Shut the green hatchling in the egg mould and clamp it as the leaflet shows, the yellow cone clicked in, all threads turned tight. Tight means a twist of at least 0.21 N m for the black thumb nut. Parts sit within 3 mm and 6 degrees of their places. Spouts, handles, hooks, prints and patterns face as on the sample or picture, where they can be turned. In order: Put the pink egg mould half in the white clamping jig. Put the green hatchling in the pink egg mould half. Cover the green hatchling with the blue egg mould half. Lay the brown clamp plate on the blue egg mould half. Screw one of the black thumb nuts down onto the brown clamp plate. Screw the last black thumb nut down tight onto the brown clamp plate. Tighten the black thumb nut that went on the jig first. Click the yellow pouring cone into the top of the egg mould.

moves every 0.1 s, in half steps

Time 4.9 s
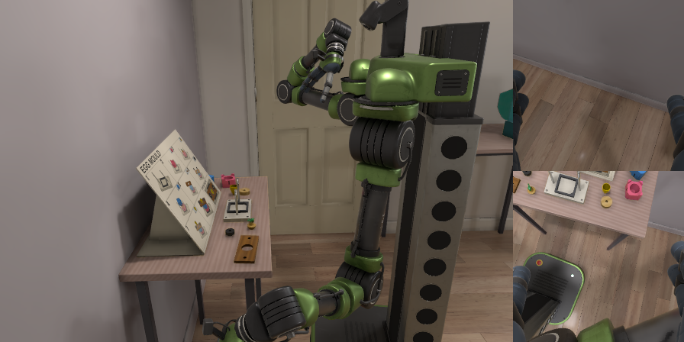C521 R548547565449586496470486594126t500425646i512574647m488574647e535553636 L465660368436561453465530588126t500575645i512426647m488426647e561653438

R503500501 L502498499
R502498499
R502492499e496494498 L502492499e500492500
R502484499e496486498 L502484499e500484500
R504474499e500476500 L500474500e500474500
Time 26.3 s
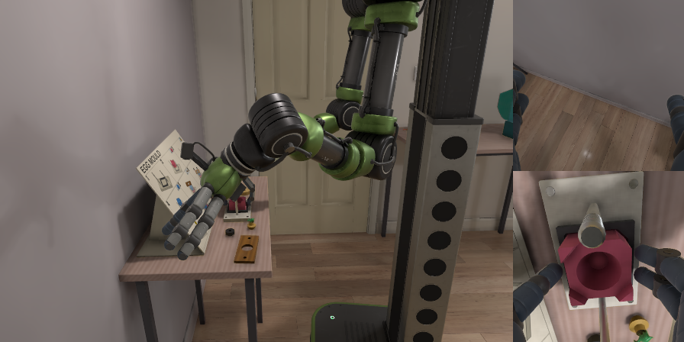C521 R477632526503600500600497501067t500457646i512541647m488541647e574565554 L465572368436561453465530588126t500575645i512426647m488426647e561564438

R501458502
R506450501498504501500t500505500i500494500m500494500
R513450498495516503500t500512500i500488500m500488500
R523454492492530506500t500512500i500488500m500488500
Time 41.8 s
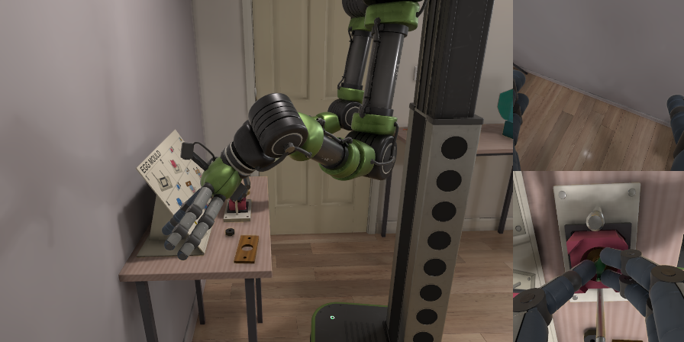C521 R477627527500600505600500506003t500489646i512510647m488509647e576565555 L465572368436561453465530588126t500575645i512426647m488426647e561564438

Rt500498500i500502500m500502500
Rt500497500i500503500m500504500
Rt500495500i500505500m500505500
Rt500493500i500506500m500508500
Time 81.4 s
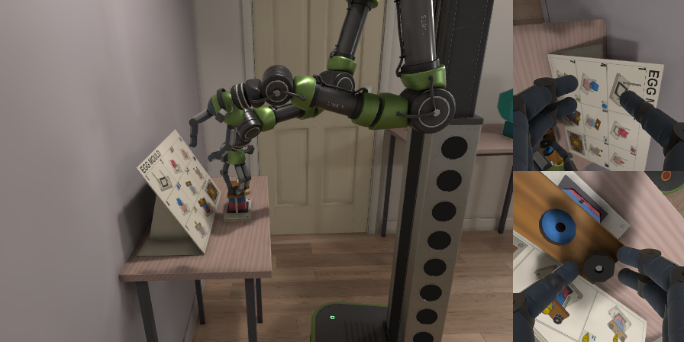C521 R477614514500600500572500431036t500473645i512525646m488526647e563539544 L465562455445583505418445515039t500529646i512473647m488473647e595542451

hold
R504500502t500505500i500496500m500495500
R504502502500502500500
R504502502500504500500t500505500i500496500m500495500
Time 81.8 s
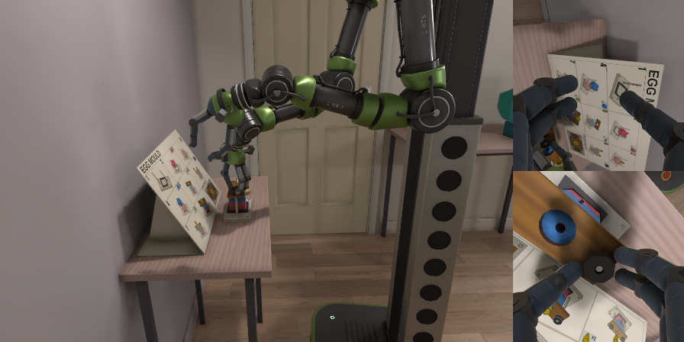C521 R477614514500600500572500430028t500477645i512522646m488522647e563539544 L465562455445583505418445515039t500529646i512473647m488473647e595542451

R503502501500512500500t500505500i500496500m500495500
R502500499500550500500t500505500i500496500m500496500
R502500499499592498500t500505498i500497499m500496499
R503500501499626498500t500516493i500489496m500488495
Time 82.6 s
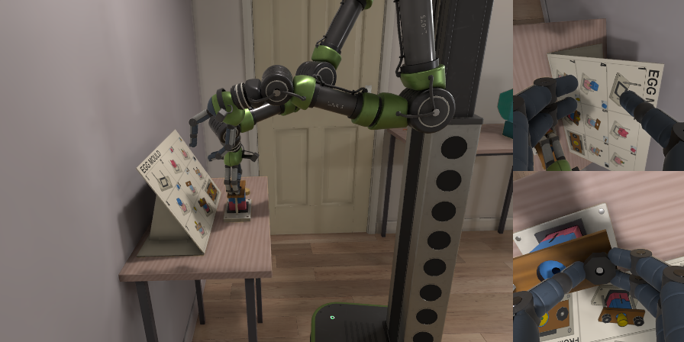C521 R477615514499600499469499405019t500481644i512517645m488517645e546530536 L465562455445583504418445515039t500529646i512473647m488473647e595542451

R502496499501650497500t500526488
R502496499501650497500i500482493
R500496500501650497500
R500496500501652497500
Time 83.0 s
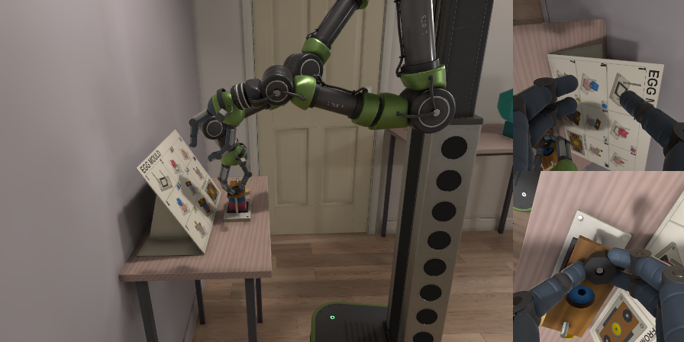C521 R477615514499600500409499458018t500481644i512517645m488517645e536524536 L465562455445583505418445515039t500529646i512473647m488473647e595542451

R500496500499652498500t500525488m500482493
R500496500499652498500
R498494501497652499500
R498494501497652499500
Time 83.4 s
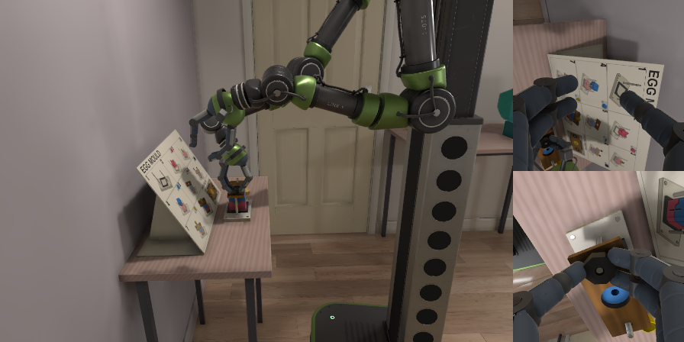C521 R477615514500600501408499539019t500481644i512517645m488517645e538527543 L465562454445583505418445515039t500529646i512473647m488473647e595542451

R498494501497652499500
R499494503497652499500
R499494503497654499500
R499494503498654501500
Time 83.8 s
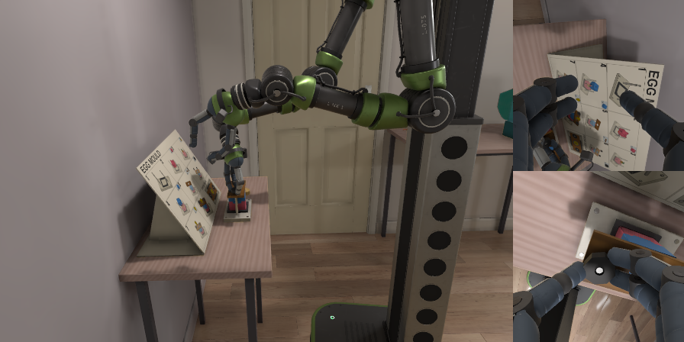C521 R477615514501600501467499594019t500481644i512517645m488517646e550535550 L465562454445583505418445515039t500529646i512473647m488473647e595542451

R501494504498654501500t500524489i500483493
R502494503498652504500
R502494503498650504500
R502494503498642504500
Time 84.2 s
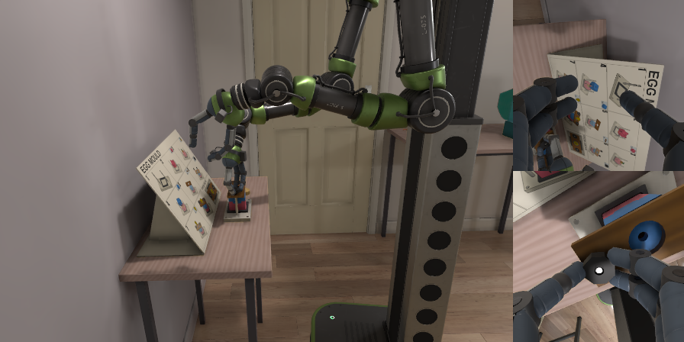C521 R477615514502600501548498588019t500481644i512516645m488516646e565541553 L465562454445583505418445515039t500529646i512473647m488473647e595542451

R502496503498634504500
R502494503498606504500t500513495i500492497m500492497
R502492503498568504500t500501500i500501500m500500501
R502492503499514503500t500499500i500502500m500501500
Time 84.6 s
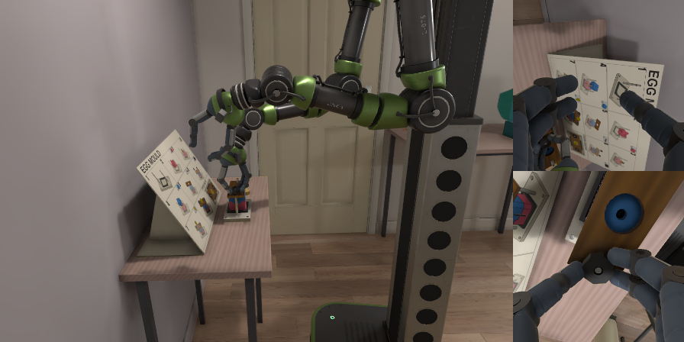C521 R477615514501600499587499550022t500479645i512517645m488517646e571542553 L465562455445583505418445515039t500529646i512473647m488473647e595542451

R502492503499458503500t500498500i500503500m500503500
R501494502501414502500t500498499i500503500m500504499
R501498502499382503500t500494500i500508501m500509500
R500498500498364501500t500492500i500509501m500510500
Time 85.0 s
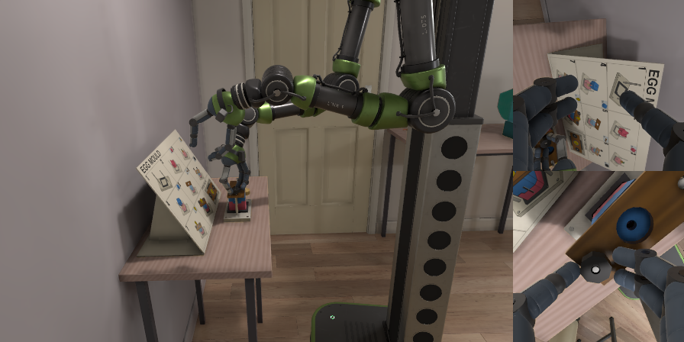C521 R478614515501600501556499583033t500473645i512523646m488523646e569542553 L465562455445583505418445515039t500529646i512473647m488473647e595542451

R499498498497354502500t500492500i500508501
R498496497497348502500t500497500
R499496498497348502500
R499496498498348501500
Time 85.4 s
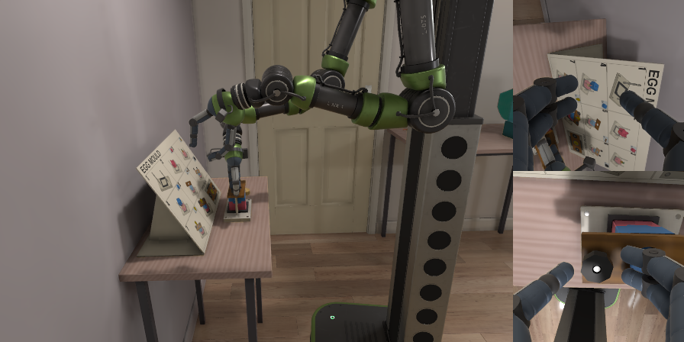C521 R477614514500600501477499597044t500468645i512529647m488529646e557538552 L465562455445583504418445515039t500529646i512473647m488473647e595542451

R500496500497348499500i500501500
R502496499499348498500
R502496499499348498500
R503496498502348499500
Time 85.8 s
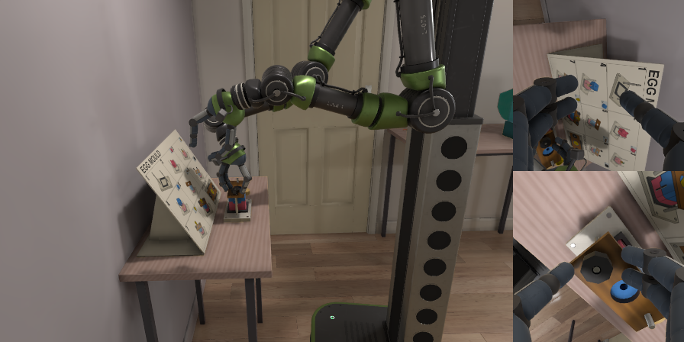C521 R477614514499600500412499548044t500468645i512529647m488529646e542531546 L465562455445583504418445515039t500529646i512473647m488473647e595542451

R504496499502350499500
R504496499502350499500
R504498499501350497500
R504498499502348499500
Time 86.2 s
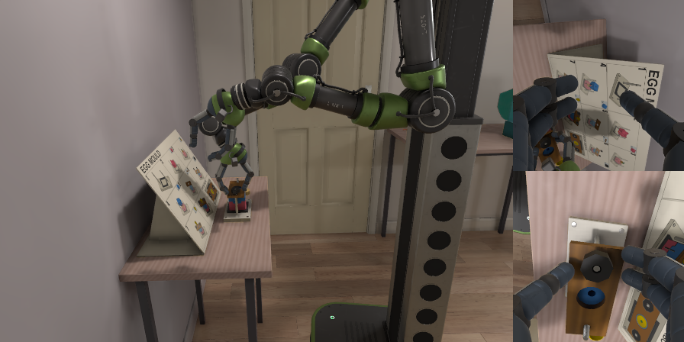C521 R477614514499600499405499467044t500468645i512529647m488529646e535524539 L465562455445583505418445515039t500529646i512473647m488473647e596542451

R504498499502348499500
R504498499500348500500
R504498502500348500500
R505498504501348502500t500503501i500496500m500497501
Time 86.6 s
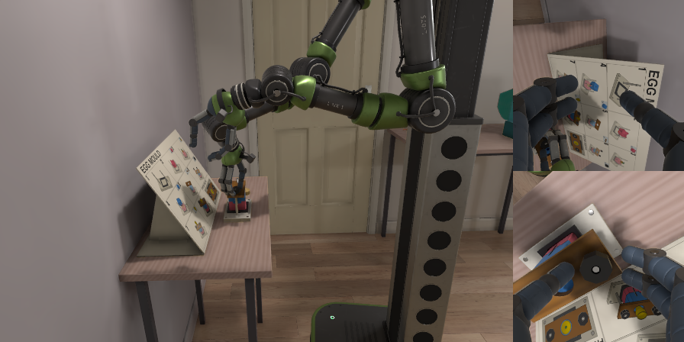C521 R477614514500600498461498408044t500469645i512529647m488529646e541527535 L465562454445583505418445515039t500529646i512473647m488473647e596542451

R505498504501350502500t500504501
R505496504504350502500t500501500i500499500m500500501
R505496504502350503500t500508498i500494499m500494499
R504498502502348503500t500502500i500499500m500499500
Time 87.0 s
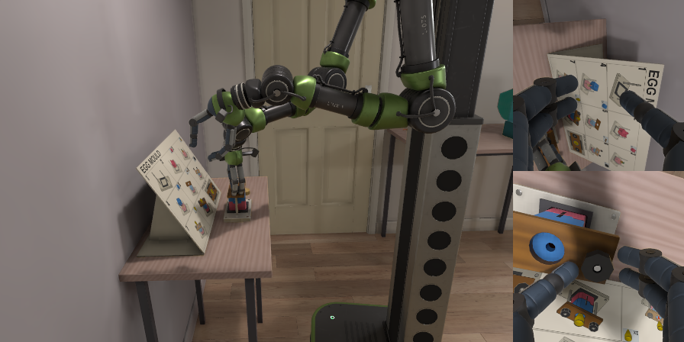C521 R477614514501600499542499409034t500474645i512525646m488525647e555536540 L465562455445583505418445515039t500529646i512473647m488473647e595542451

R504498502501348502500m500499500
R502498503501356502500
R501496504501396504500t500499500
R501498504501442504500
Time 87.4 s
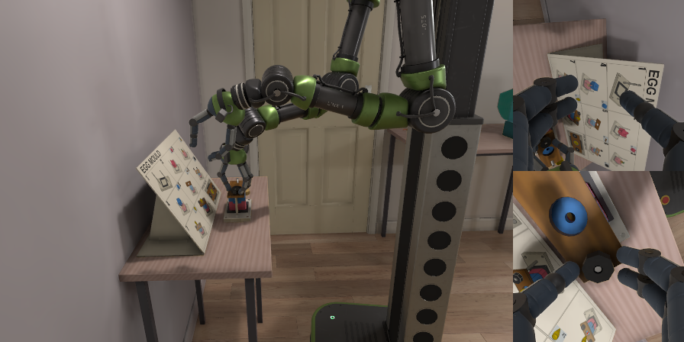C521 R477614514501600500592499460035t500473646i512525646m488525647e567541547 L465562455445583505418445515039t500529646i512473647m488473647e595542451

R501498502499476503500
hold
hold
hold
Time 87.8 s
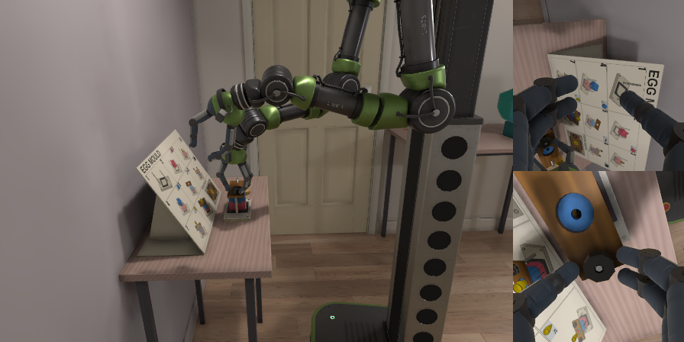C521 R477614514500600500594500466035t500473645i512525646m488525647e568541548 L465562455445583505418445515039t500529646i512473647m488473647e595542451

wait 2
R503502501500502500500t500504500i500496500m500496500
R503504501t500505500i500495500m500495500
R503504501500504500500t500505500m500495500
R503502501500510500500t500505500i500495500m500495500
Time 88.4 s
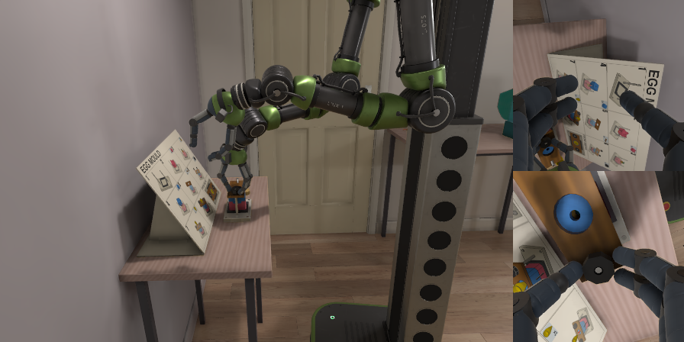C521 R477615514500600500594500465027t500477645i512521646m488521647e568541548 L465562455445583505418445515039t500529646i512473647m488473647e595542451

R503500501500548500500t500503499i500498499m500498499
R503500501500592500500t500512495i500492497m500492497
R503500501500628500500t500520491i500486495m500486494
R502498499500644500500t500526487i500482493m500481492
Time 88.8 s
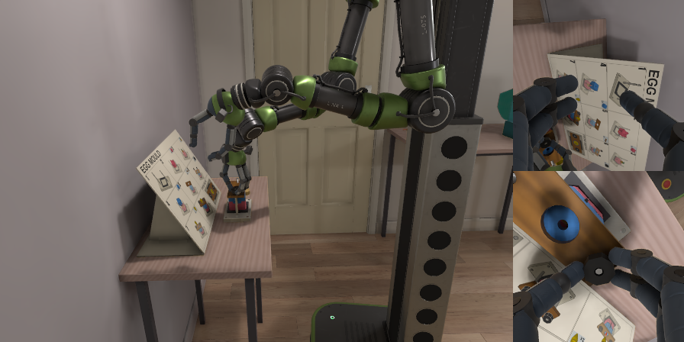C521 R477615514500600499573499432020t500480644i512518645m488517645e563539545 L465562455445583504418445515039t500529646i512473647m488473647e595542451

R502496499502650499500t500527486i500481492m500480492
R502496499502652499500t500527487i500480492m500479492
R502496499502652499500t500527487
R502496499502652499500
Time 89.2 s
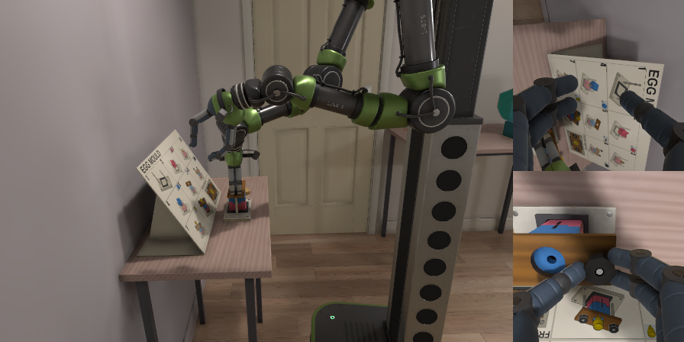C521 R477615514499600499500499400019t500481644i512517645m488517645e550533537 L465562455445583504418445515039t500529646i512473647m488473647e595542451

R502496499501650497500
R500496500501650497500
R500494500501650497500
R500494500501652497500
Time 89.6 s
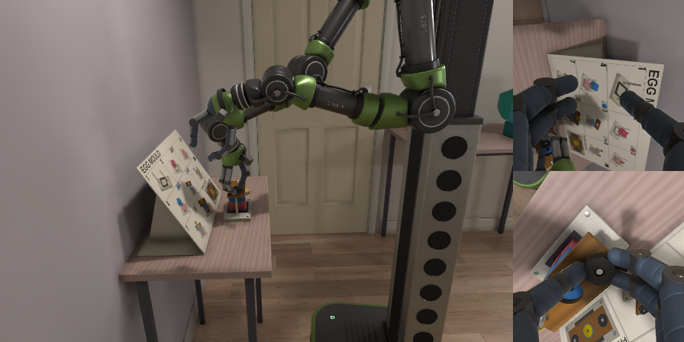C521 R477615514499600499426499433019t500481644i512517645m488516645e537525536 L465562455445583505418445515039t500529646i512473647m488473647e595542451

R500494500501652497500
R500496500498652497500
R498496501496652498500
R499494503497652499500
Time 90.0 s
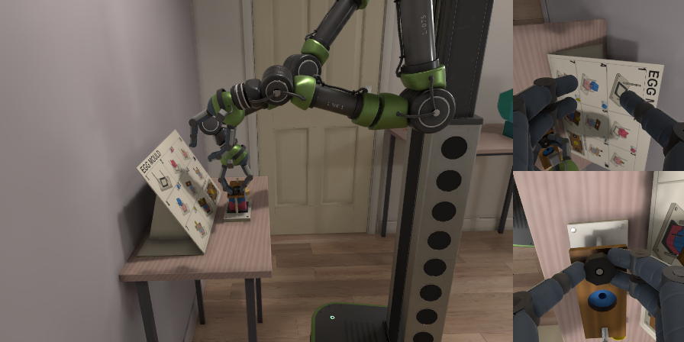C521 R477615514499600501400499509019t500481644i512517645m488516645e536525541 L465562454445583505418445515039t500529646i512473647m488473647e596542451

R499494503497652499500
R499494503497654499500
R501494502497654499500
R501494502497654499500
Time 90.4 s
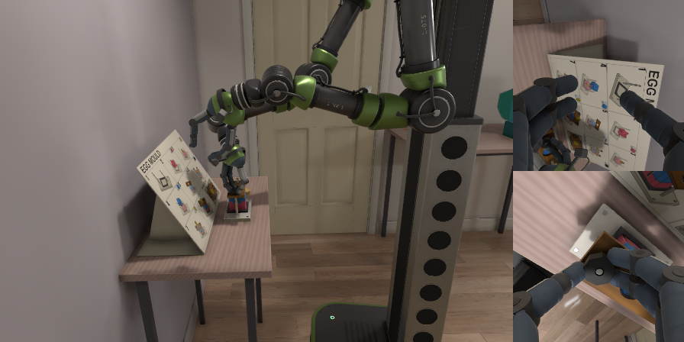C521 R477615514500600501440499580019t500481644i512517645m488516645e547534548 L465562454445583505418445515039t500529646i512473647m488473647e595542451

R502494503497652499500
R502494503496652501500
R502494503497652502500
R504494502497652502500
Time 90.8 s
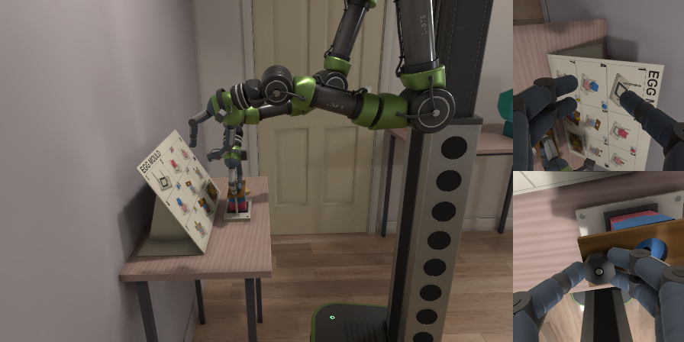C521 R477615514501600501519498598019t500481644i512516645m488516646e562540552 L465562454445583505418445515039t500529646i512473647m488473647e595542451

R504494502498644504500
R504494502498634504500
R504494502498606504500t500514495i500490497m500490496
R503492501498568504500t500501500i500501500m500500501
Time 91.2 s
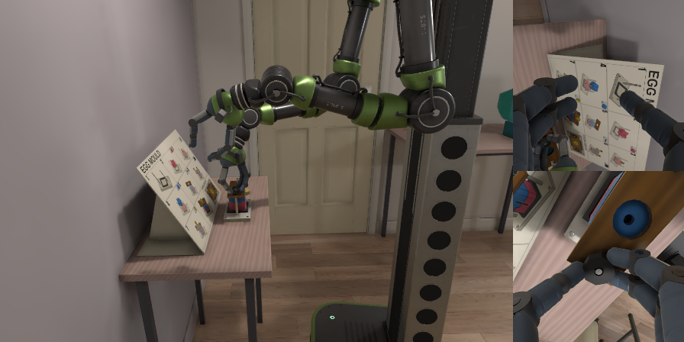C521 R477615514502600500581498559019t500480644i512516645m488516646e571542553 L465562454445583505418445515039t500529646i512473647m488473647e595542451

R503490501499514503500t500499500i500501500m500501500
R503492501499458503500t500499500i500503500m500503500
R501494502499414503500t500498499i500503499m500504499
R501498502499382503500t500494499i500508500m500510500
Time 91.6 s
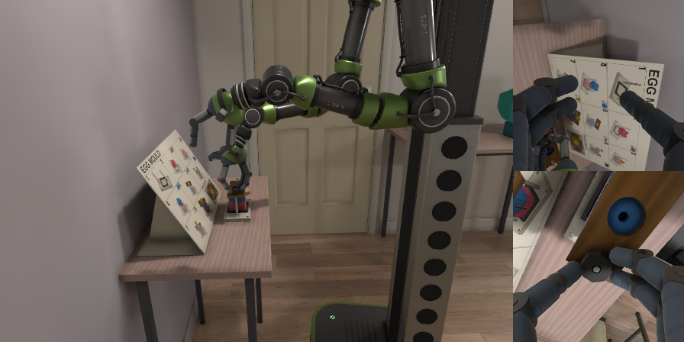C521 R478614514501600500576499565026t500476645i512519645m488519646e571542553 L465562455445583505418445515039t500529646i512473647m488473647e595542451

R500498500498364501500t500492500i500509501m500510501
R499498498498352501500t500491501i500508501m500508501
R496496498497348502500t500497501
R497496499497348502500
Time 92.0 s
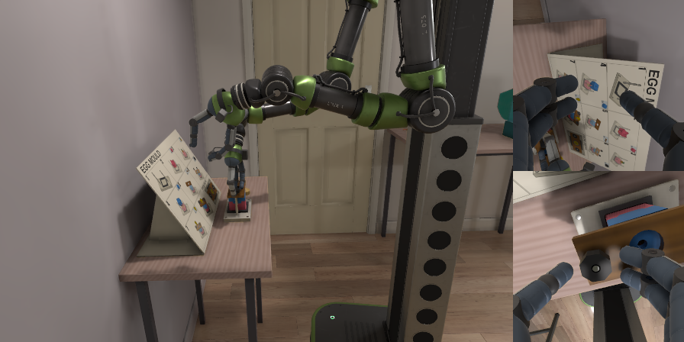C521 R478615514500600501509499600044t500467645i512528646m488528647e561540552 L465562455445583504418445515039t500529646i512473647m488473647e595542451

R499496498497348499500t500502500i500502500
R502496499497348499500m500501500
R502496499499348498500
R502496499499348498500
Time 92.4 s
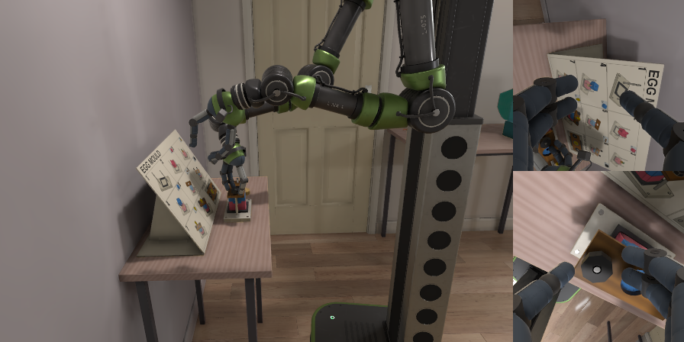C521 R477615514499600500431499573044t500469645i512530646m488529647e546533548 L465562455445583504418445515039t500529646i512473647m488473647e595542451

R503496498502350499500
R504496499502350499500
R504496499502350499500
R504496499502348499500
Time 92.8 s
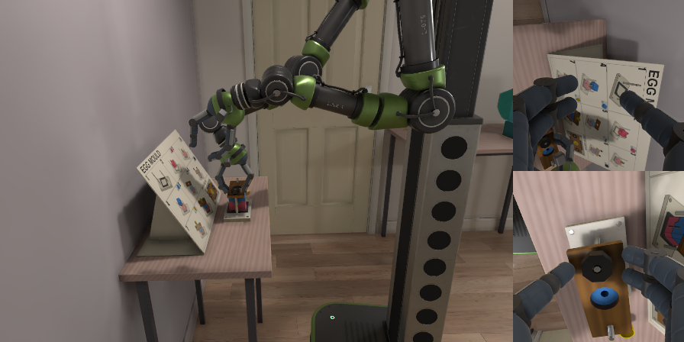C521 R477615514499600500400499498044t500469645i512530646m488529647e535525541 L465562455445583504418445515039t500529646i512473647m488473647e596542451

R504496499502348499500
R504498499502348499500
R503498501502350499500t500504500i500496500m500496500
R504498502502350499500t500504499i500498500m500497499
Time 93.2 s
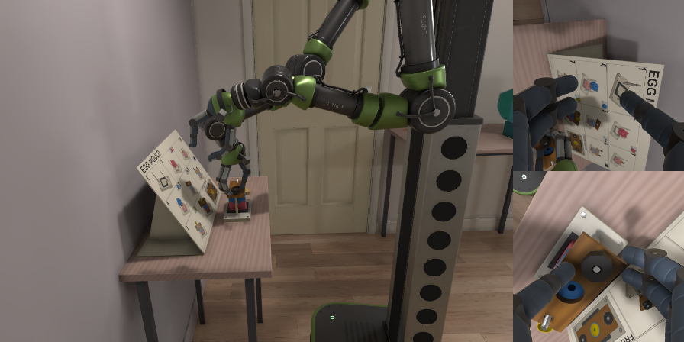C521 R477614514499600499435499424043t500470645i512529646m488529647e538526535 L465562454445583505418445515039t500529646i512473647m488473647e596542451

R504498502500348500500t500514496i500490498m500489497
R505498504501348502500t500503500i500498500m500498500
R505498504501348502500t500511497i500491498m500491498
R504496502502348503500t500495502i500502501m500504501
